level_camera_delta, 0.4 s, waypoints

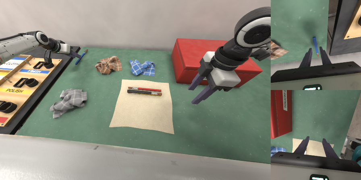R 253 345 224, 0 100 1, -11 1 -99, 60. L -436 426 612, 9 79 61, -99 0 14, 34. Base. Head 6 54. Camera 1268, 0 81 58, 100 0 0

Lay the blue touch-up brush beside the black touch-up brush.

R500500500 L503523518500500501497 B500500500
